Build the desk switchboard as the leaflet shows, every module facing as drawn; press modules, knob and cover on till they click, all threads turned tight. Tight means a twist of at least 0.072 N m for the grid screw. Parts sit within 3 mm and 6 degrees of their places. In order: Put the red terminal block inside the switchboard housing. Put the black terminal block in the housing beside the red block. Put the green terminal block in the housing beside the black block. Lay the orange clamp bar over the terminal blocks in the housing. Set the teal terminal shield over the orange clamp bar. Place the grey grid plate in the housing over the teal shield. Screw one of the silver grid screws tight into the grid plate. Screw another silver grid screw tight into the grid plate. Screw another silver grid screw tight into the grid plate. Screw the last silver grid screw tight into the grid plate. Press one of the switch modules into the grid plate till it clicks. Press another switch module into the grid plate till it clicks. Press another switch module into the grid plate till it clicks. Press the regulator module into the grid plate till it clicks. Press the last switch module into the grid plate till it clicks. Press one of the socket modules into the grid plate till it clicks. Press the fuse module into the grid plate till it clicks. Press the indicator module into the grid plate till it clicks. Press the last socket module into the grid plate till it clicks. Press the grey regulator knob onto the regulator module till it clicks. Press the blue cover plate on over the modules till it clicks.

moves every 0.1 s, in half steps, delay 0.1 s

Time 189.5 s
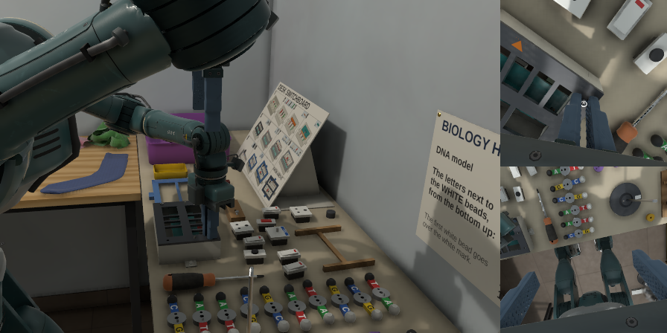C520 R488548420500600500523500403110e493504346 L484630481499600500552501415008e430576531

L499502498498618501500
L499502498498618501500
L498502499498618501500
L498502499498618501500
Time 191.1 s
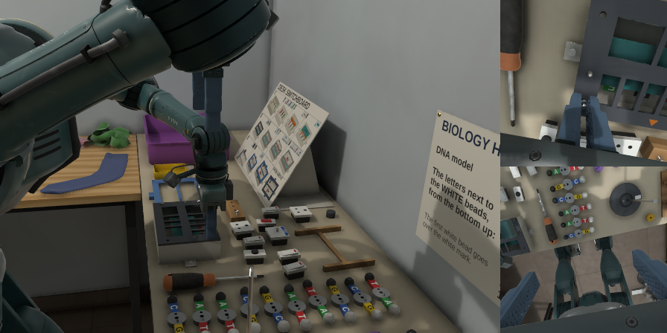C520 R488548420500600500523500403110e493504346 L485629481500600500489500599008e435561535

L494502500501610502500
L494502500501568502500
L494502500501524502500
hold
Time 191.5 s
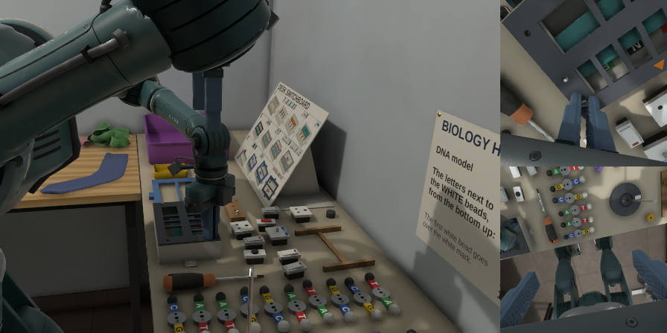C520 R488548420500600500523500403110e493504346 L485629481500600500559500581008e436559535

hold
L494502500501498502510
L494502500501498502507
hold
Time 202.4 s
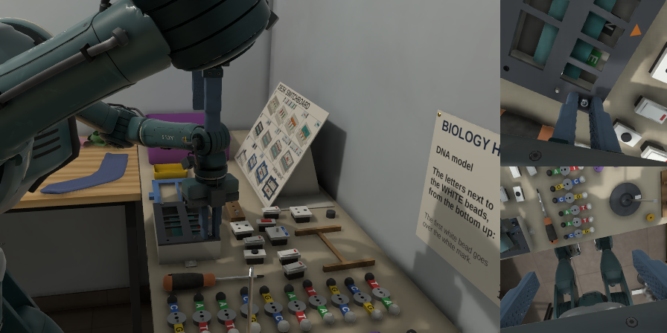C520 R488548420500600500523500403110e493504346 L484630480499600500589501546012e427584527

hold
L498500501500528500500
L498500501500574500500
L498500499500606500500
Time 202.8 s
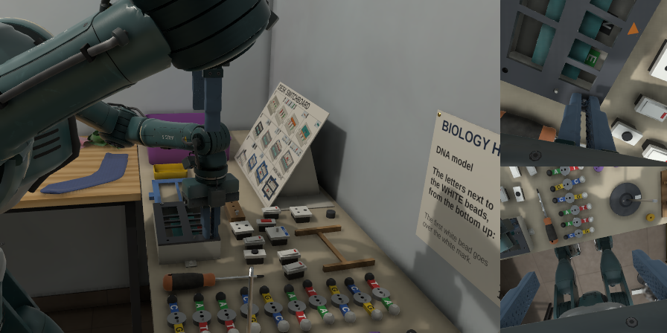C520 R488548420500600500523500403110e493504346 L484630481499600500592501538008e427583527

L498500501502618499500
L498500501502618499500
L498500501500618500500
L498500501500618500500
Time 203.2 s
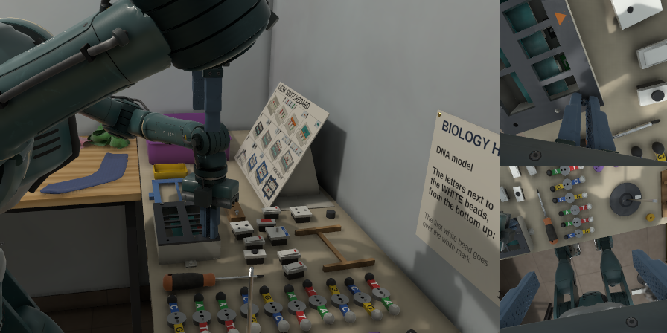C520 R488548420500600500523500403110e493504346 L484630481499600500590501456008e429578530

L498500499500618500500
L498500499500618500500
L498500499500618500500
L498500499500618500500
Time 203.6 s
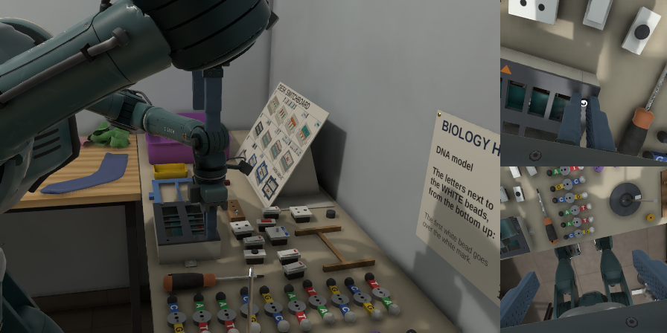C520 R488548420500600500523500403110e493504346 L484630481500600500521500402008e430574532

L498500499500618500500
L498500499501616502500
L498500499501616502500
L497500497498618501500
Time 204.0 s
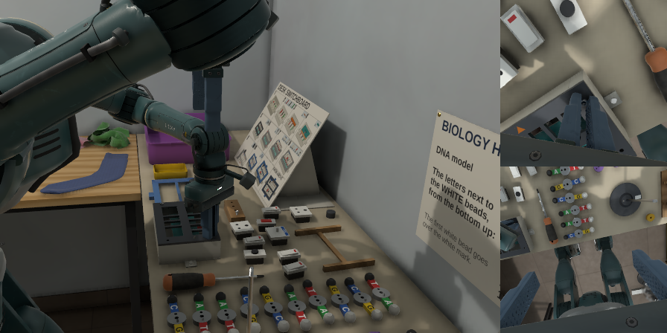C520 R488548420500600500523500403110e493504346 L485630481500600500437500422008e431570533

L497500497498618501500
L497500497498618501500
L497500497499618502500
L495502497501618502500
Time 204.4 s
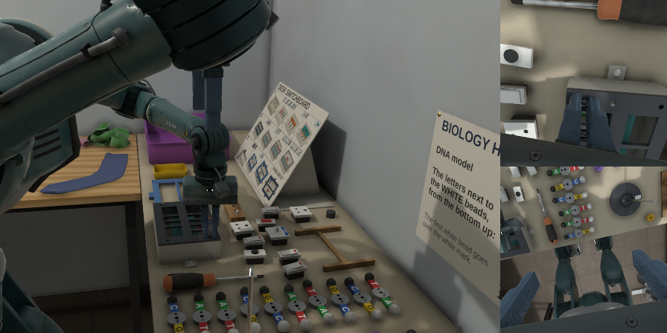C520 R488548420500600500523500403110e493504346 L485630481500600500400500500008e432566534

L495502497498618501500
L495502497499618502500e507480504
L495502497499618502500
L495502497501618502500
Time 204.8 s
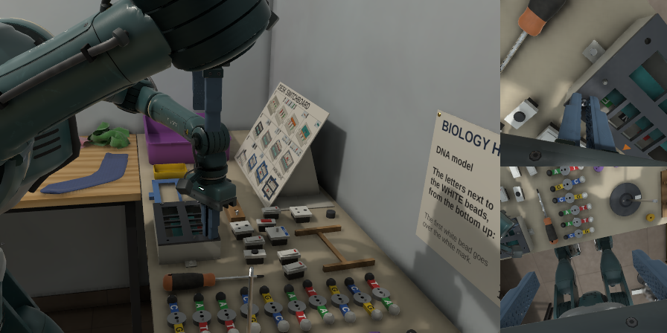C520 R488548420500600500523500403110e493504346 L485630481500600500438500578008e434563534

L493502498501618502500
L493502498499618502500
L494502500499618502500
L494502500501590502500
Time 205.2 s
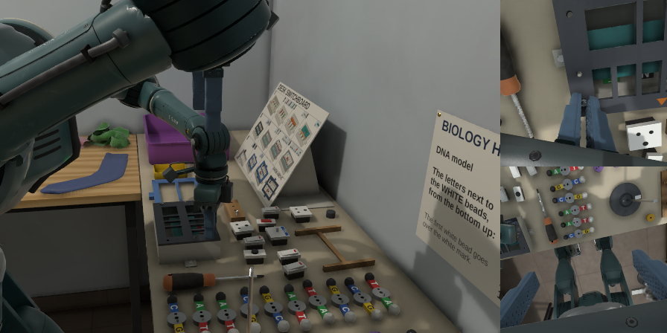C520 R488548420500600500523500403110e493504346 L485630481500600500523500597008e435560535

L494500500501542502500
L494500500501512502500
hold
hold
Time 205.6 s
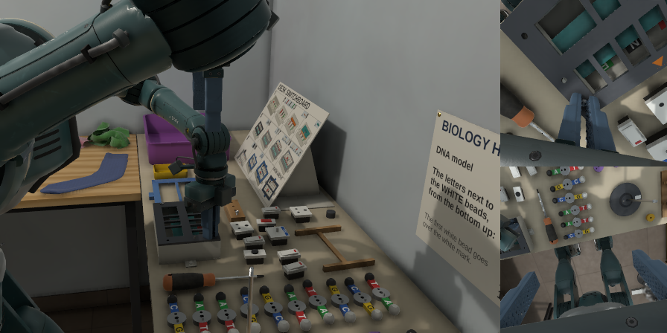C520 R488548420500600500523500403110e493504346 L485630481500600500560500580008e436559535

L494500500501498502510
L494500500501498502507
hold
hold
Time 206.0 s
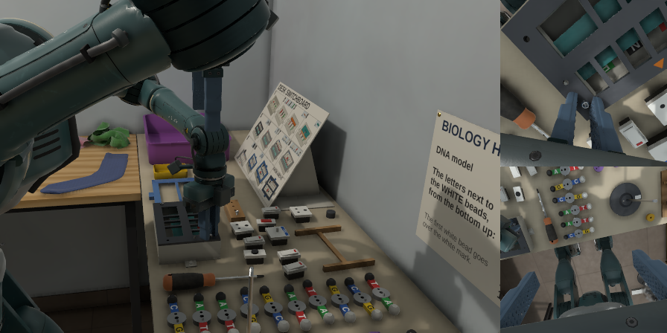C520 R488548420500600500523500403110e493504346 L484629481499600500560500580017e436559535

L502500499500474500500
L502500499500430500500
L500502500500400500500
L500500500500392500500
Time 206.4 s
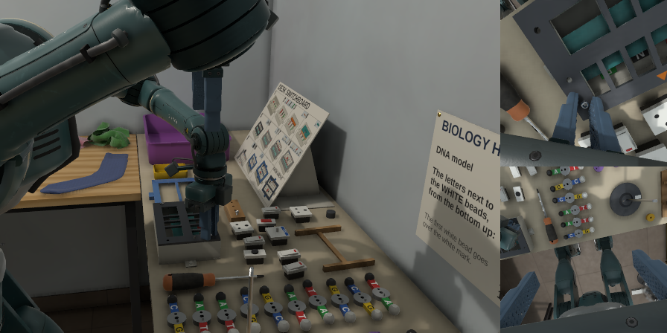C520 R488548420500600500523500403110e493504346 L484630480499600500539500592015e435560535

L500500500501392502500
L500500500500390500500e498506499
L500500500500390500500
L500500500500390500500
